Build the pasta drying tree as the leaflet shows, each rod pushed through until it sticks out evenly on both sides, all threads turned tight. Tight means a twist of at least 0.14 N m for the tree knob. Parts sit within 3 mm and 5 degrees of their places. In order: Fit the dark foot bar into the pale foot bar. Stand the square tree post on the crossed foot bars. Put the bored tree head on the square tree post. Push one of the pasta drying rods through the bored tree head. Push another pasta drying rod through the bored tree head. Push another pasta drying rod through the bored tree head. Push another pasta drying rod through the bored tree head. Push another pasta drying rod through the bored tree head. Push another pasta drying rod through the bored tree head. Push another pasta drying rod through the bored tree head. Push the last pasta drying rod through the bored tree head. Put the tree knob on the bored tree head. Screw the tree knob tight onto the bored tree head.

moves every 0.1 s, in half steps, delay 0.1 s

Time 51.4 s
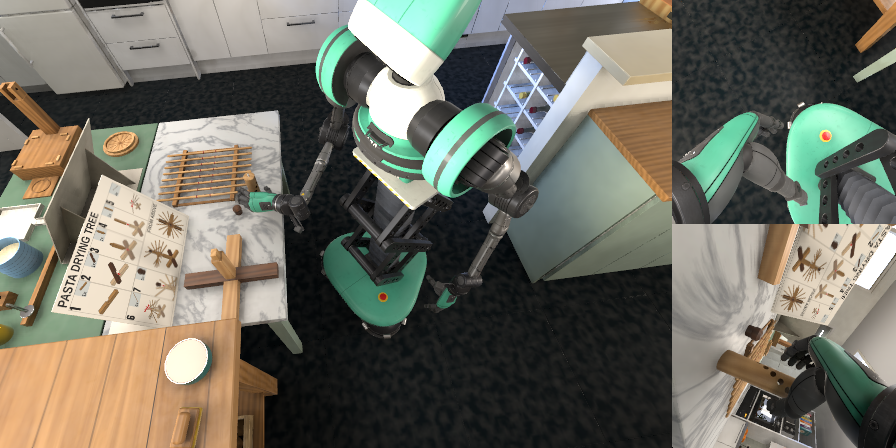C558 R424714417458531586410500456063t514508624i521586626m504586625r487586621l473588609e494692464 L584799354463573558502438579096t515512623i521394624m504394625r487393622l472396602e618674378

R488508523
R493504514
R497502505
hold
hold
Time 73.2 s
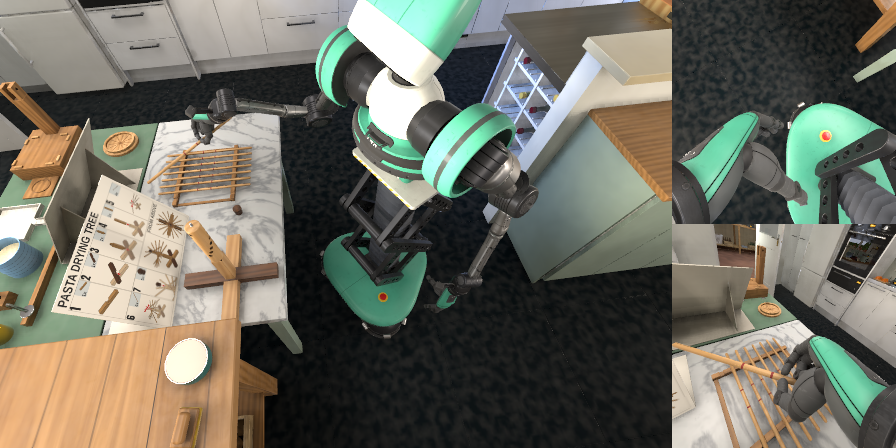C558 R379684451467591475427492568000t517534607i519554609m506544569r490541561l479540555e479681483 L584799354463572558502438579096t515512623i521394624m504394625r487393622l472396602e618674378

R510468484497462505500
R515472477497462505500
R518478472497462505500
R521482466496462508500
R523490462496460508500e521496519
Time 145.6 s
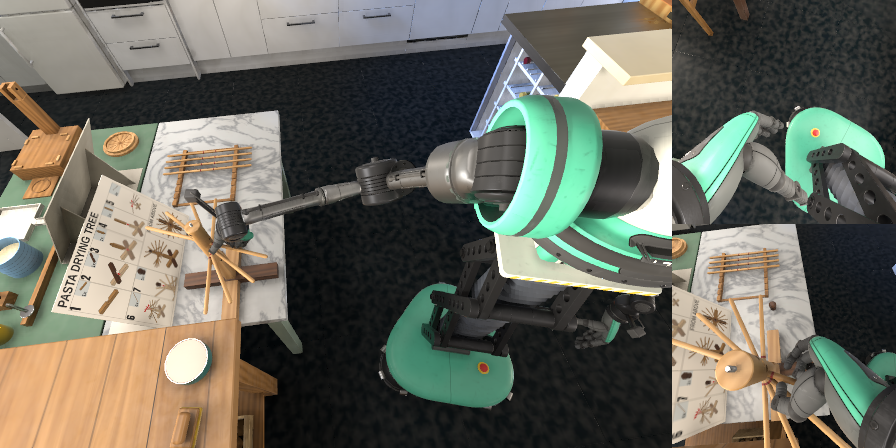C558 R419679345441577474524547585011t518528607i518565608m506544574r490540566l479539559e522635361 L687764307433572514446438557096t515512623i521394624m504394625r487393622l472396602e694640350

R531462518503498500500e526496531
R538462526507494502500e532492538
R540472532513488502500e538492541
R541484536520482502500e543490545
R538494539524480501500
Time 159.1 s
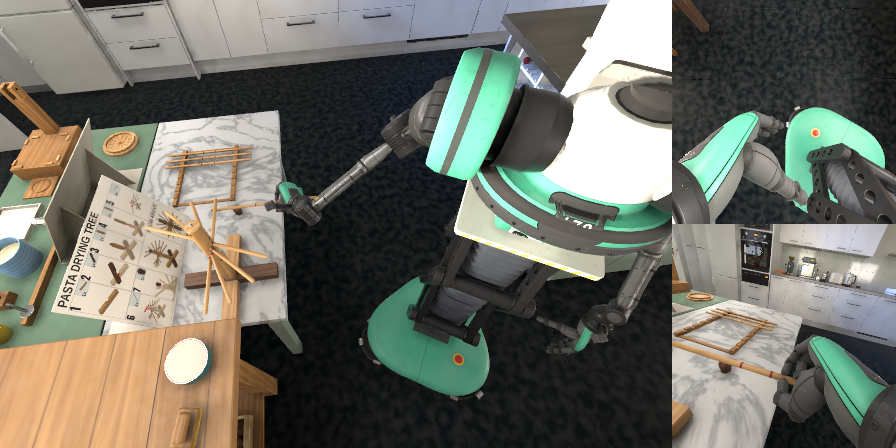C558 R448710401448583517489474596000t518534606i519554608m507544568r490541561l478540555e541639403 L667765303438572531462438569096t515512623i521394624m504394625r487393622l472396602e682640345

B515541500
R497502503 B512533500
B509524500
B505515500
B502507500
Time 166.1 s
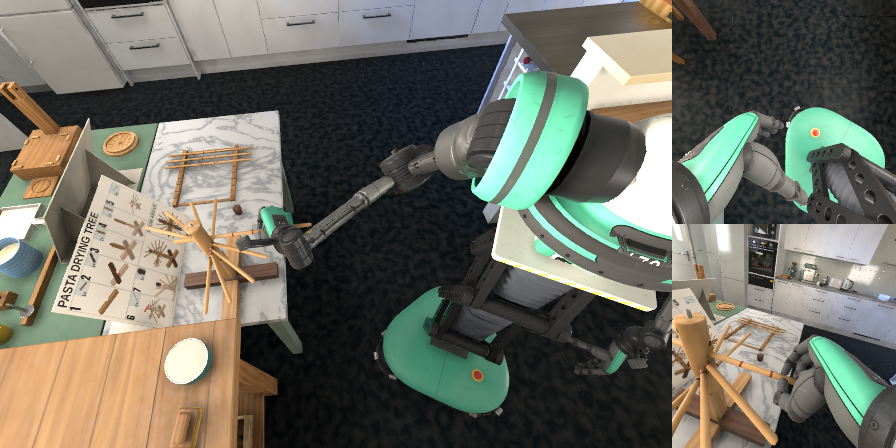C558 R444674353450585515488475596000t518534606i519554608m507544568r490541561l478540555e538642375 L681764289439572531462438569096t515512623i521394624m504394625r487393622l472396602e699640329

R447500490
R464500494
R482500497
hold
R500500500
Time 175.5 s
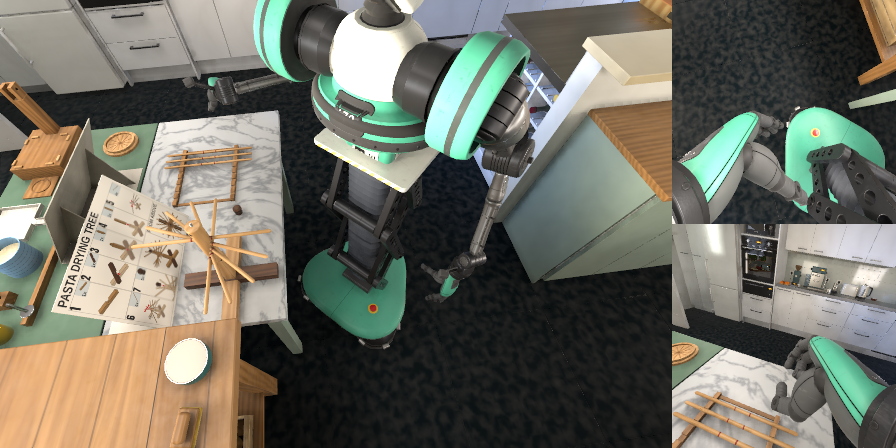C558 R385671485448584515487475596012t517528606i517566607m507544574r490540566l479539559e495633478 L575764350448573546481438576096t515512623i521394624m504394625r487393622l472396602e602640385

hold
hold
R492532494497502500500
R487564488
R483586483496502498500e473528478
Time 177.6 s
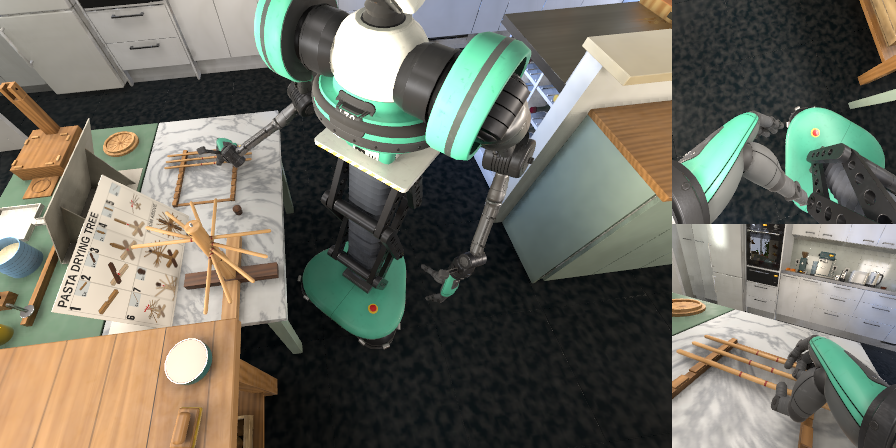C558 R375726473448584515487474596012t517528606i517566607m507544574r490540566l479539559e474650461 L575764350448572546481438576096t515512623i521394624m504394625r487393622l472396602e602640385

R496522508
R490542516500502500500
R488548513
R487540503
R492528499
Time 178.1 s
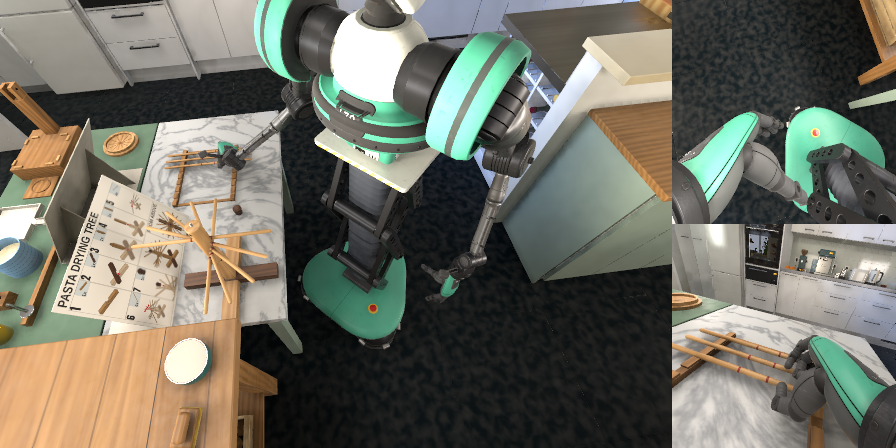C558 R373734476448584516488474596012t517528606i517566607m507544574r490540566l479539559e469651458 L575764350448572546481438576096t515512623i521394624m504394625r487393622l472396602e602640385

R494514500
R497504500
R500502500
hold
hold
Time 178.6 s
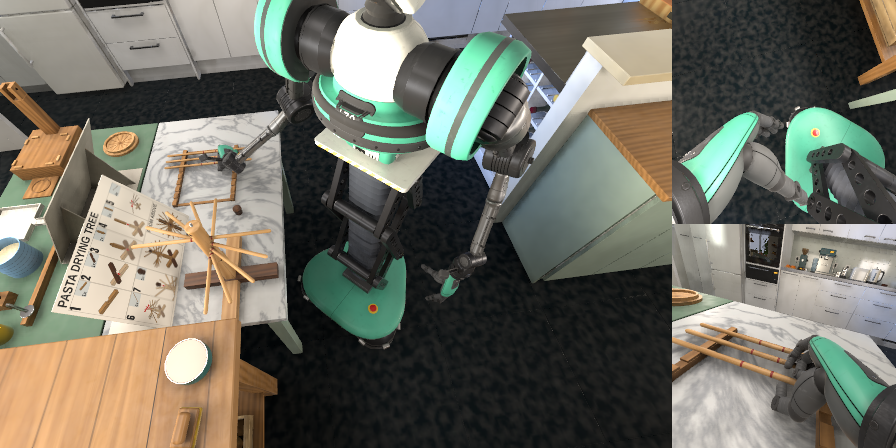C558 R372737476448584516488474596012t517528606i517566607m507544574r490540566l479539559e466652455 L575764350448572546481438576096t515512623i521394624m504394625r487393622l472396602e602640385

R500500500t500503500i500498500
Rt500505500i500495500
hold
Ri500495500
Ri500495500
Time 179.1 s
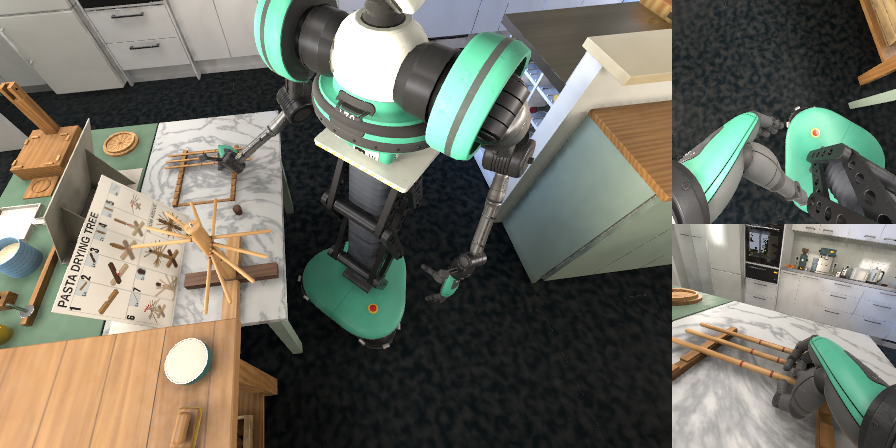C558 R372737476448584516488474596005t517533606i518562608m507544574r490540566l479539559e466652455 L575764350448572546481438576096t515512623i521394624m504394625r487393622l472396602e602640385

Rt500501500i500495500
Rt500502500i500495500
Rt500499500i500495500
Rt500498500i500495500
Ri500495500
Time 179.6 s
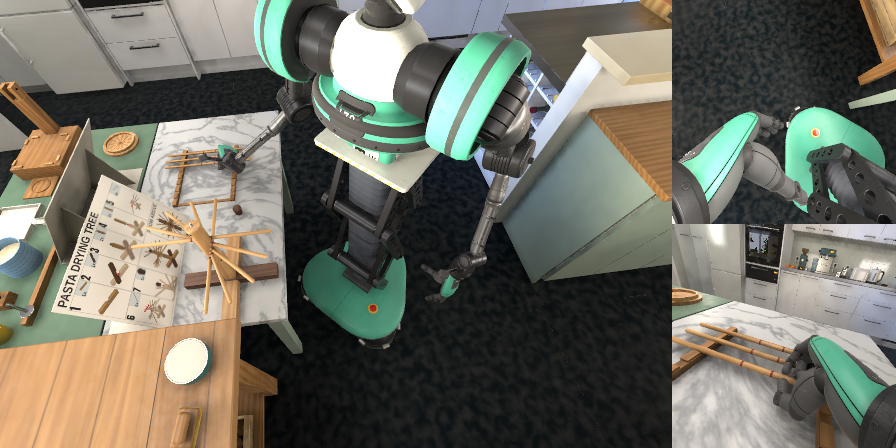C558 R372737476448584516488474596001t517533607i519555608m507544574r490540566l479539559e466652455 L575764350448572546481438576096t515512623i521394624m504394625r487393622l472396602e602640385

Rt500503499i500498499m500500499r500500499
Rm500500497r500500497l500500498
Rt500504499i500499498
Ri501498498m500500497r500500497l500500497
Rm500500497r500501498
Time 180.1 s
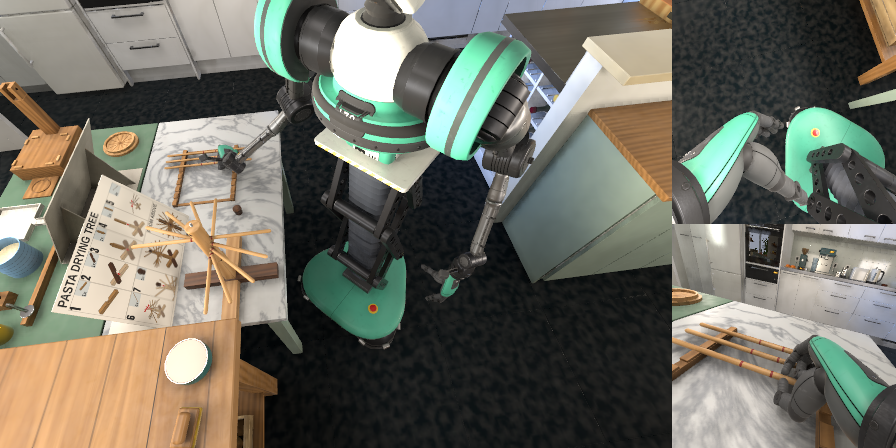C558 R372737476448584516488474596000t517534606i519554608m507544571r490540563l479539558e466652455 L575764350448572546481438576096t515512623i521394624m504394625r487393622l472396602e602640385

Rr500501498l500501498
hold
hold
hold
R506480500
R511460501
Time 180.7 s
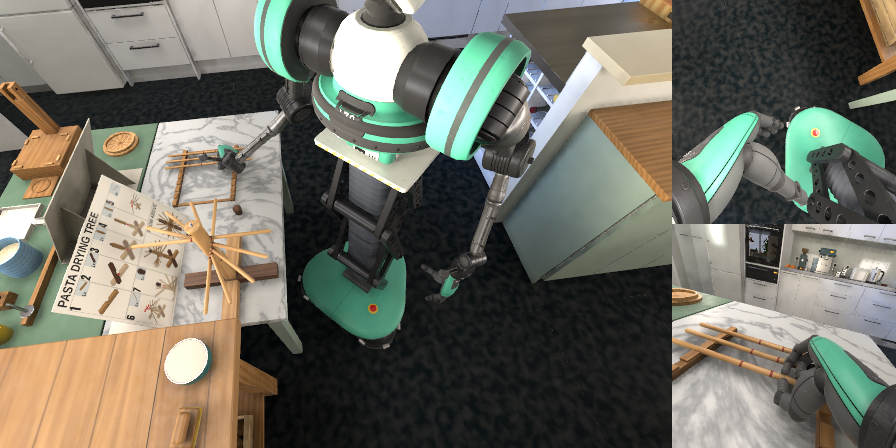C558 R372737476448584516488474596000t517534606i519554608m507544569r490541561l478540555e466652455 L575764350448572546481438576096t515512623i521394624m504394625r487393622l472396602e602640385

R512446495501498502500e534488531
R504438486503496503500e530488529
R493430470502492506500e525490523
R485426455504488507500e519492516
R484424440504486507500e516492513
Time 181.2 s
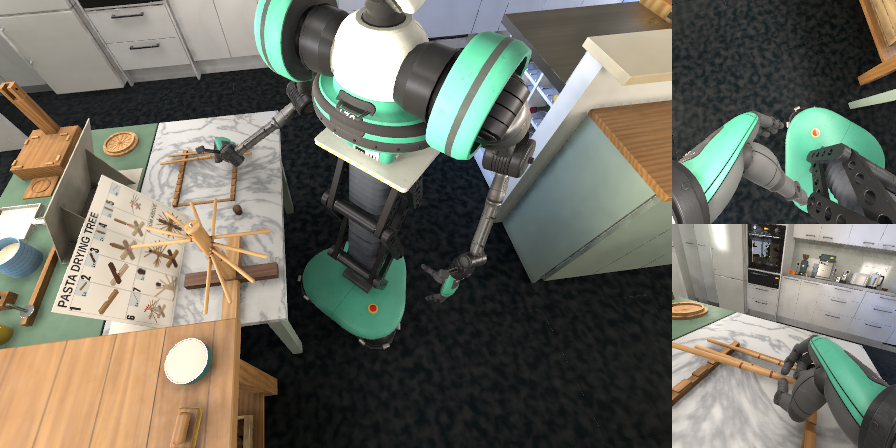C558 R373723473446583515485473595000t517534607i519554608m507544569r490541561l478540555e474649462 L575765350448572546481438576096t515512623i521394624m504394625r487393622l472396602e602640385

R489426431504484507500e513494510
R502432425504482505500
R514436420503482503500
R525444424500482500500
R527452433499484498500
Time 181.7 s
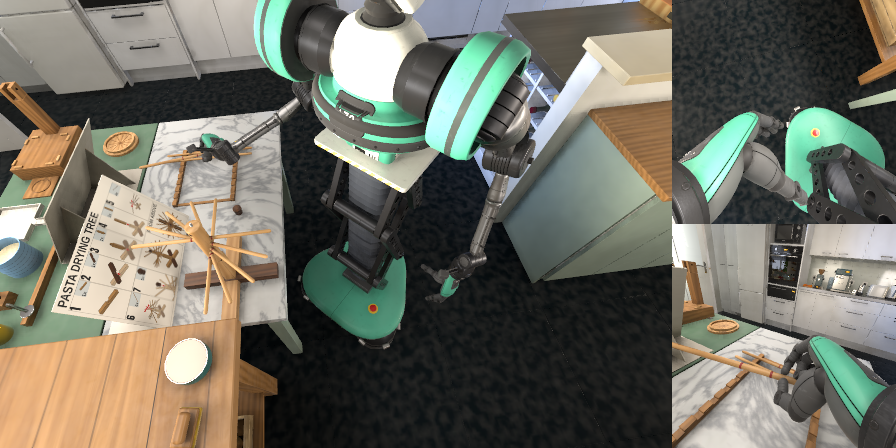C558 R372705455441580509473469591000t517534607i519554608m507544569r490541561l478540555e479648464 L575764350448572546481438576096t515512623i521394624m504394625r487393622l472396602e602640385

R525468450500488497500e515494511
R518480466502492499500
R510490484500494500500
hold
hold
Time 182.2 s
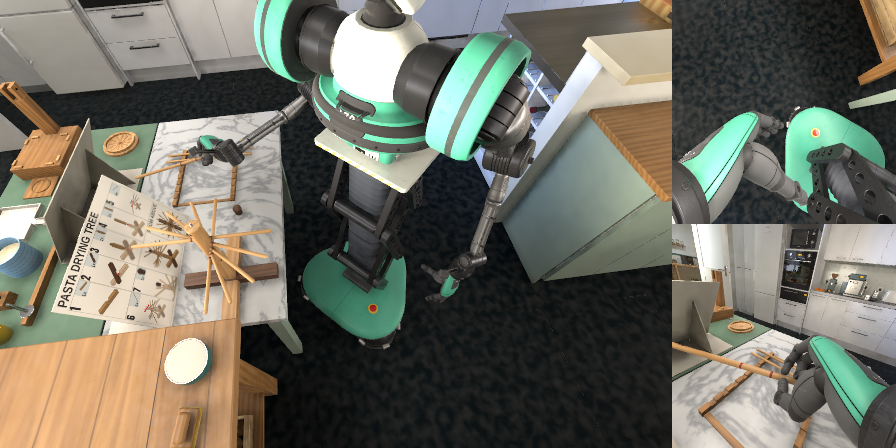C558 R377697443441581504464470588000t517534607i519554608m507544569r490541561l478540555e483647466 L575764350448572546481438576096t515512623i521394624m504394625r487393622l472396602e602640385

hold
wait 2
B499503498
B497508495
Rt501503498i500498499 B494514492
B492520489
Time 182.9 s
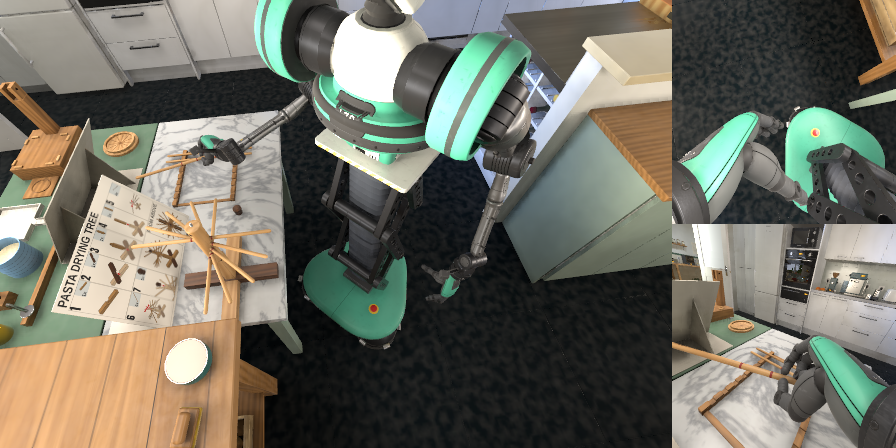C558 R378697443441581503464470588000t517534607i519554608m507544569r490541561l478540555e485646466 L576764350449573546481438577096t515512623i521394624m504394625r487393622l472396602e604640384

B490526486
B488531483
B487535481
B486538479
B484541477
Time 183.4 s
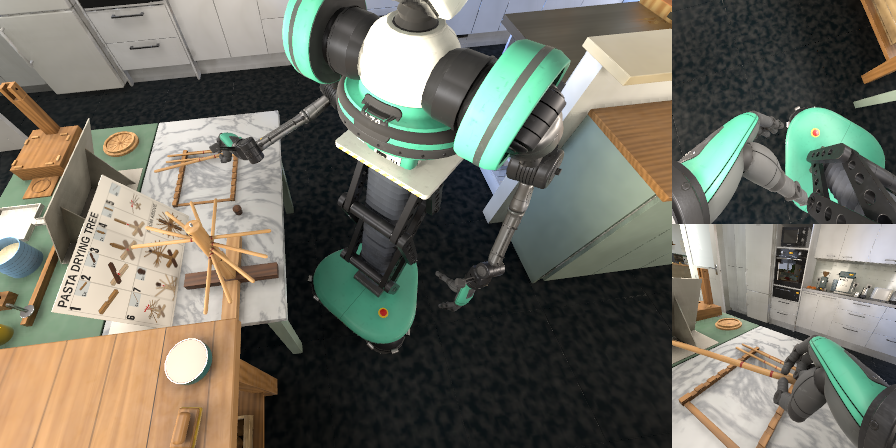C558 R396697446441581506469470590000t518535606i519555608m507544569r490541561l478540555e502647463 L588764342451573549485438577096t515512623i521394624m504394625r487393622l472396602e617640375

B483544475
B483546475
R502498499 B483546475
B483545475
B483544475
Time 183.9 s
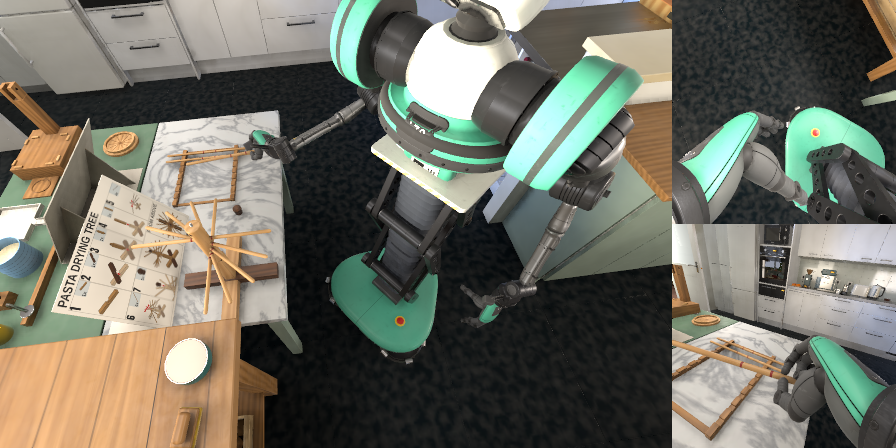C558 R423697449442581512477470593000t518535606i519555608m507544569r490541561l478540555e531647456 L606764329455572553492438578096t515512623i521394624m504394625r487393622l472396602e638640359

B484542477
B485539479
B487535480
B488531482
B490526486
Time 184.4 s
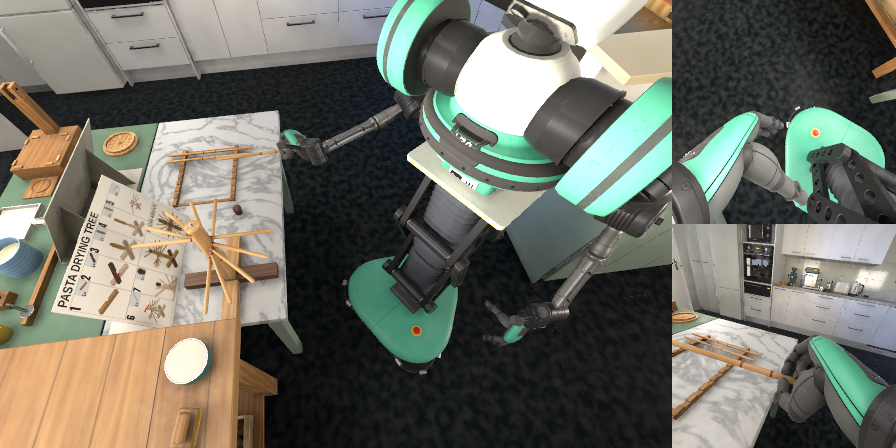C558 R449697449443580516484470594000t518535606i519555608m507544569r490541561l478540555e557647448 L621765315460572556499438579096t515512623i521394624m504394625r487393622l472396602e655640342

B492521489
B494515492
B496509495
hold
hold
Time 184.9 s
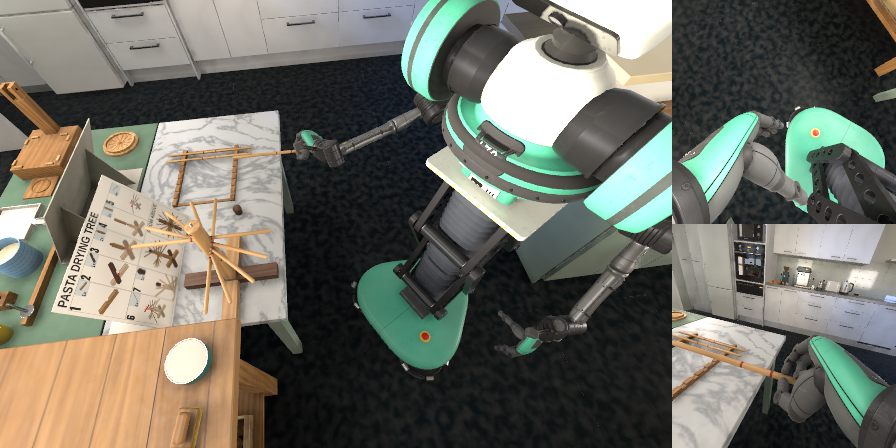C558 R462697448444580519488470595000t518535606i519555608m507544569r490541561l478540555e569647444 L628765308462572558502438579096t515512623i521394624m504394625r487393622l472396602e663640334

hold
hold
hold
hold
R496484467500496500500
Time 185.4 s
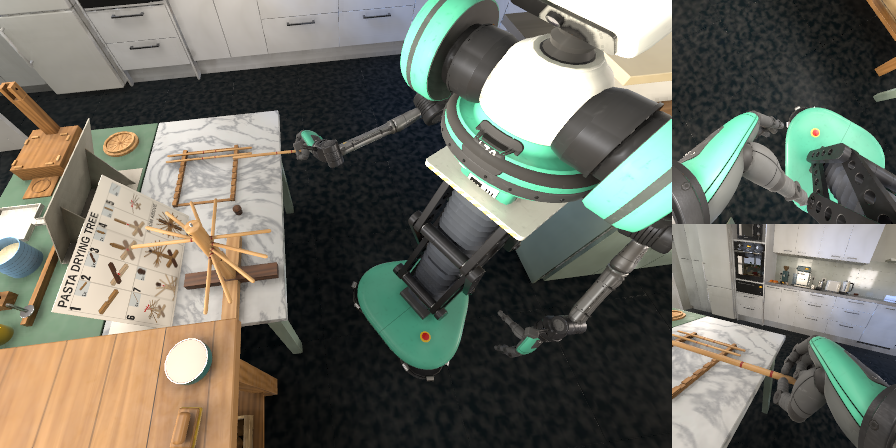C558 R461697449444581518488470595000t518535606i519555608m507544569r490541561l478540555e569647443 L628764308462573558502438579096t515512623i521394624m504394625r487393622l472396602e664640334

R489470434498490501500
R485460411497486503500
R488456405498486501500e486510486
R494450403498484501500e484510484
R501448405497484503500e481508496
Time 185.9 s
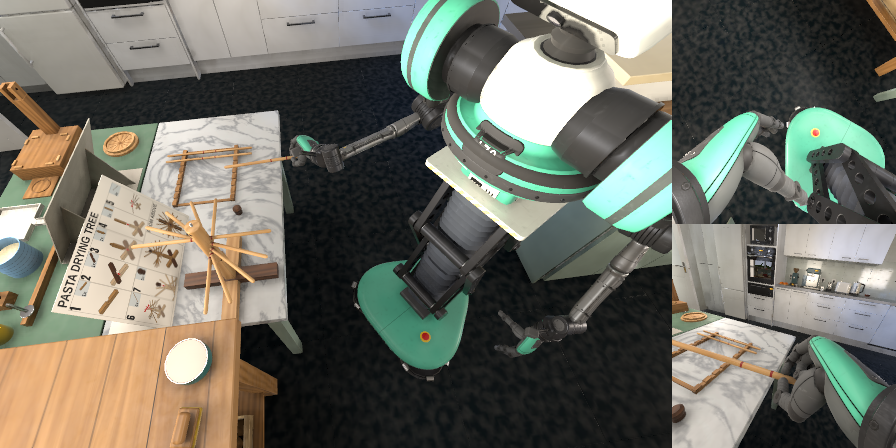C558 R459690432442580513480471594000t518535606i519555608m507544569r490541561l478540555e567649440 L628764308462572558502438579096t515512623i521394624m504394625r487393622l472396602e664640334

R508448407496484501500e481506496
R512448409497482500500e484508490
R519446411497482500500e491508484
R527446411497482500500e491508486
R535442415497482500500t500502500e485504494
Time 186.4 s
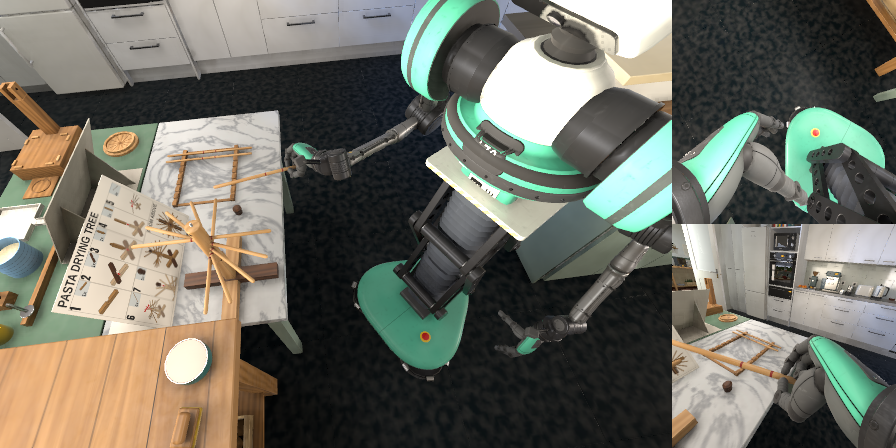C558 R460676408440580502467473590000t518535606i519555608m507544569r490541561l478540555e563651438 L628764308462573558502438579096t515512623i521394624m504394625r487393622l472396602e664640334

R541444421497482497500e485504494
R538456431497482497500e491504489
R532472439497484497500e496506485
R517496452500488497500
R500514466
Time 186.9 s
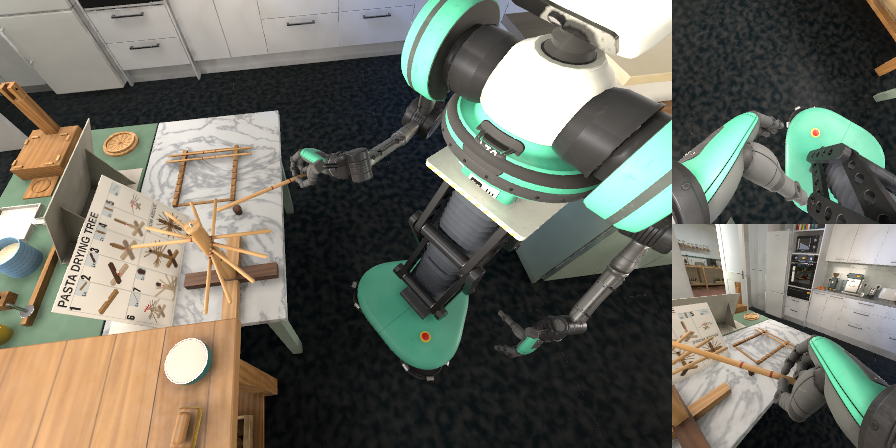C558 R469664387442581492453475585000t517535607i519555608m507544569r490541561l478540555e561652435 L628764308462572558502438579096t515512623i521394624m504394625r487393622l472396602e664640334

R490522479500496500500
R491520489
R493512495
hold
hold
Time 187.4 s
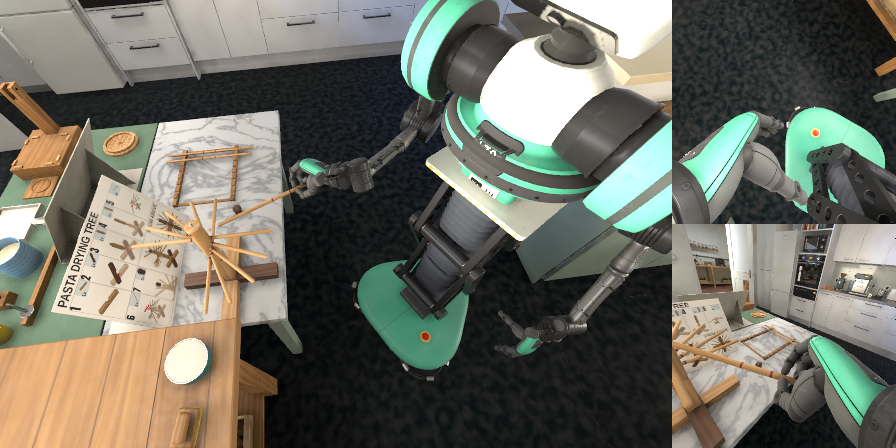C558 R468668382443581490450475583000t517535607i519555608m507544569r490541561l478540555e559653432 L628764308462572558502438579096t515512623i521394624m504394625r487393622l472396602e664640334

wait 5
R500500500
hold
hold
R490508495499502498500
R481516490499504498500
R478516490
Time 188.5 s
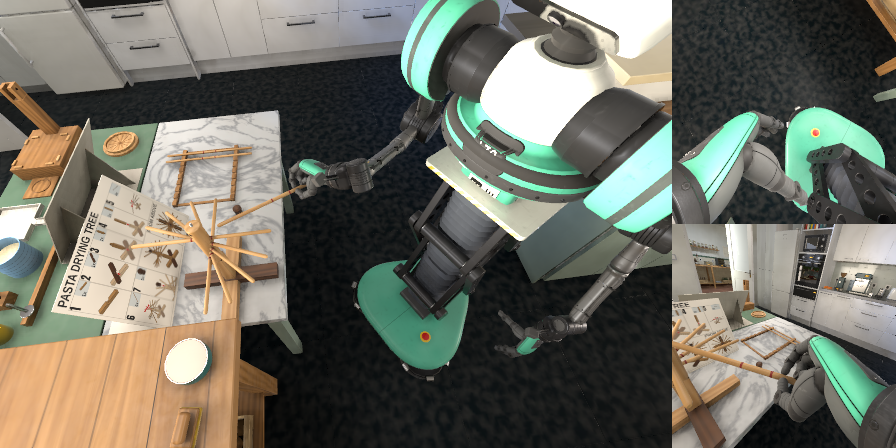C558 R468669382443581490450476583000t517535607i519555608m507544569r490541561l478540555e559654431 L628764308462572558502438579096t515512623i521394624m504394625r487393622l472396602e664640334

R485510492502502499500
R492504496
hold
hold
hold
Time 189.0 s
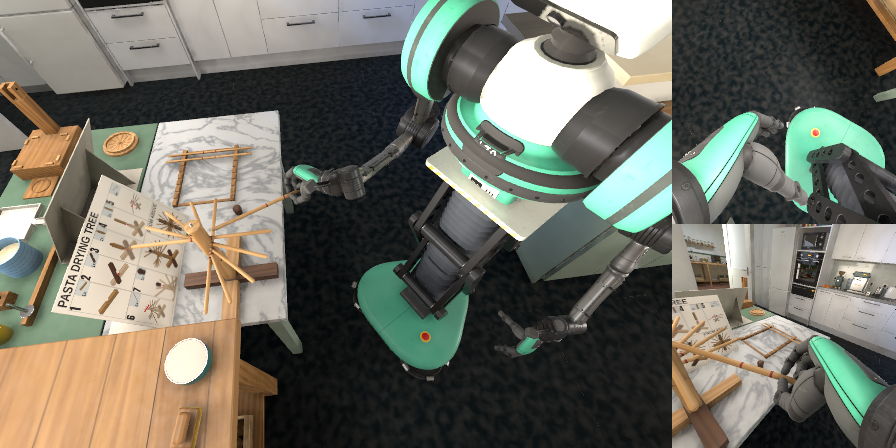C558 R464671380444582491452476584000t517535607i519555608m507544569r490541561l478540555e556655428 L628764308462572558502438579096t515512623i521394624m504394625r487393622l472396602e664640334

hold
R496500495
R491500492498500501500
R487498490
R485498489
R485498489
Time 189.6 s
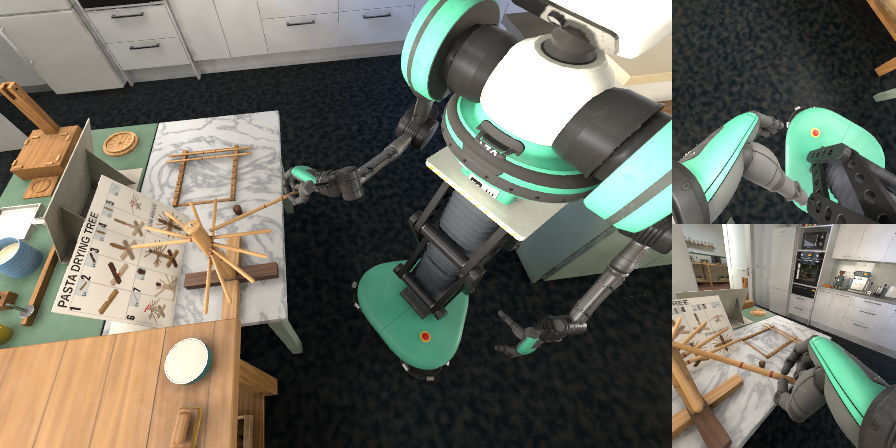C558 R463671379443582491452476584000t517535607i519555608m507544569r490541561l478540555e555655427 L628764308462572558502438579096t515512623i521394624m504394625r487393622l472396602e664640334

R487500490
R488498492e480500501
R490500495e475498508
hold
hold
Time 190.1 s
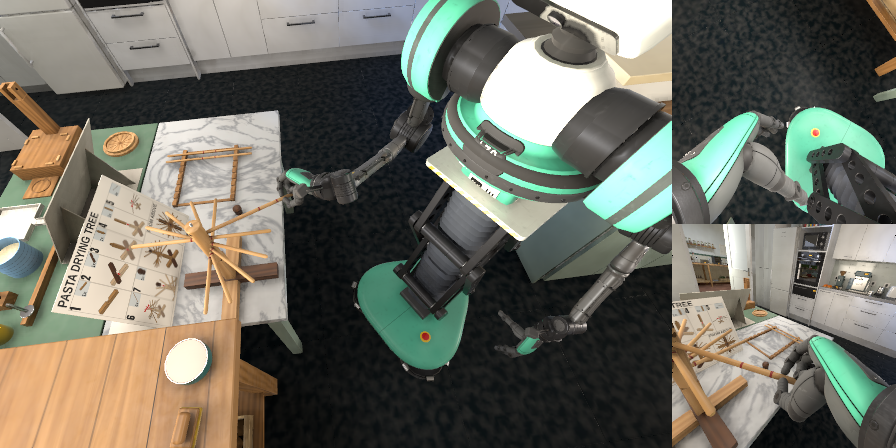C558 R460671377443582491452476584000t517535607i519555608m507544569r490541561l478540555e551656425 L628764308462572558502438579096t515512623i521394624m504394625r487393622l472396602e664640334

R500498500
hold
hold
hold
R486498493
R474496485502500499500
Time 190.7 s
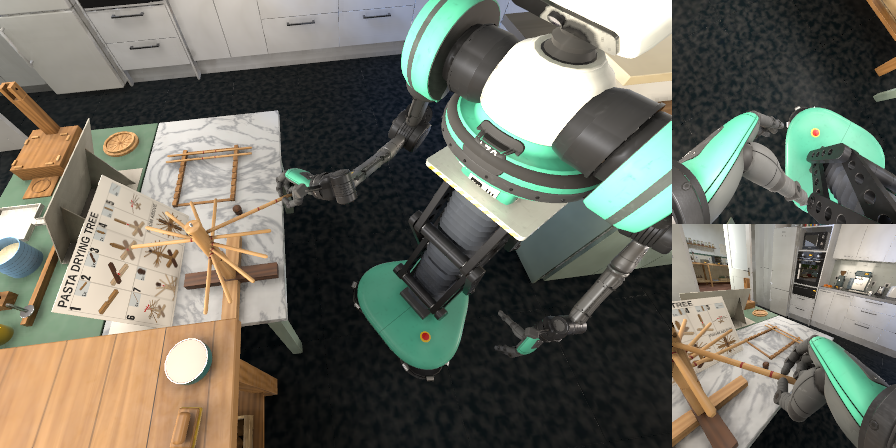C558 R459671377443582491452476584000t518535607i519554608m507544569r490541561l478540555e550656426 L628764308462572558502438579096t515512623i521394624m504394625r487393622l472396602e664640334

R462496477503502495500
R454496471505502493500
R449498467505502493500e444498458
R445498466503500495500e438494464
R441498464e435490466
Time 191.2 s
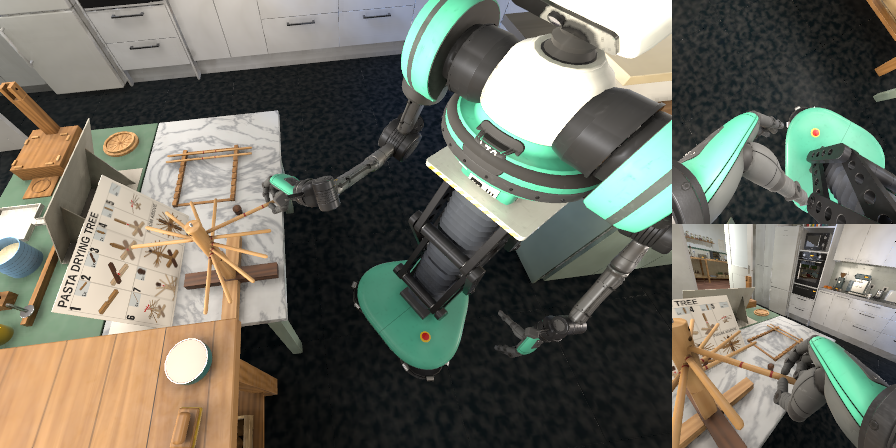C558 R449670371446584494452475584000t518535607i519554608m507544569r490541561l478540555e541656417 L628764308462572558502438579096t515512623i521394624m504394625r487393622l472396602e664640334

R441498464e441486464
R441498464t500503498i500497499e448484460
R443500464500500500500e455484457
R454502471
R469500479499500498500
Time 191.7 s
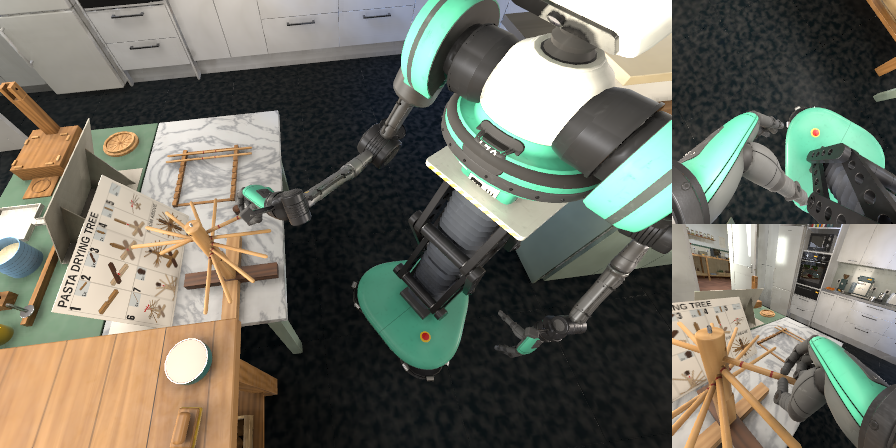C558 R434671362447585495452475584000t517535607i519555609m507544569r490541561l478540555e526653407 L628764308462572558502438579096t515512623i521394624m504394625r487393622l472396602e664640334

R484500490
R495500497
hold
hold
R500500500
hold
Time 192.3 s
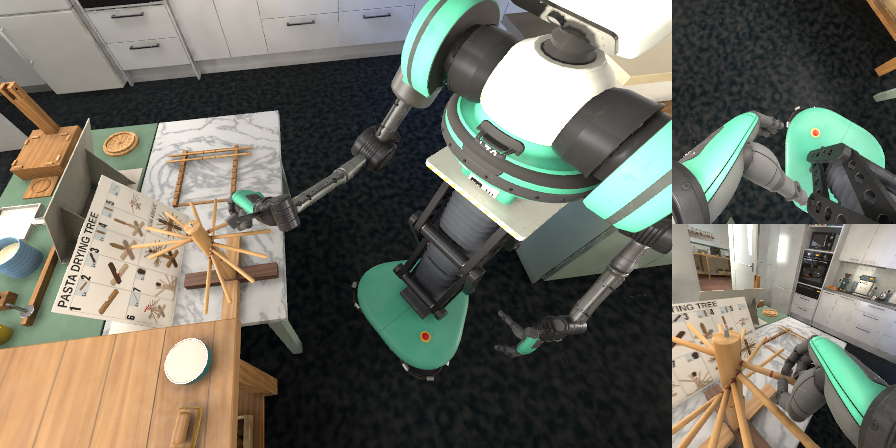C558 R430671360448585494452476584000t518535607i519555609m507544569r490541561l478540555e523652403 L628764308462572558502438579096t515512623i521394624m504394625r487393622l472396602e664640334

hold
R489500496
R477500491
R467498483e467482486
R463498478e458476488
R465498480e463478484
